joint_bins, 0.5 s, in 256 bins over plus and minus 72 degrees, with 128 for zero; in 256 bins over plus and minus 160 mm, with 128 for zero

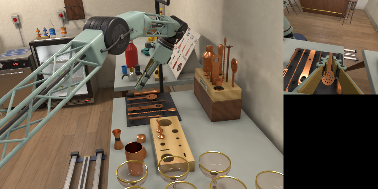R joints -9 65 38 26 100 -131, 946 292 99, -44 38 -82, 65 76 0, 16. Torso joints 32. Camera 123 -583 613, 62 66 -43, 69 -71 -8

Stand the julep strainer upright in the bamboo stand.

128 130 131 128 124 126 55 128
